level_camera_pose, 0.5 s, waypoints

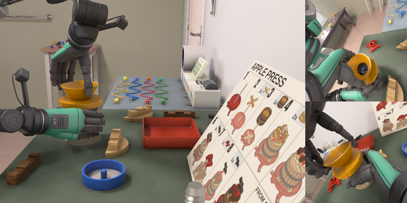R -190 286 811, 6 35 94, 100 0 -6, 95, tips 16 -6 125, 21 104 124, 4 103 125, -13 102 122, -27 97 106. L -193 205 814, 1 100 2, 67 1 -74, 87, tips 16 9 123, 21 -100 126, 4 -87 125, -12 -88 121, -28 -90 109. Base. Camera 355, 1 28 96, 100 -2 0
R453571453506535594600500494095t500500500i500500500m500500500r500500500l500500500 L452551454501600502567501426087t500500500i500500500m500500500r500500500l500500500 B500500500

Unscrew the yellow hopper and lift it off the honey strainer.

R453572453505535594600500494080t498540501i500478504m500483500r500491502l499503498 L452551453501600502592500460071t501454502i500526501m500518497r500505500l500504501
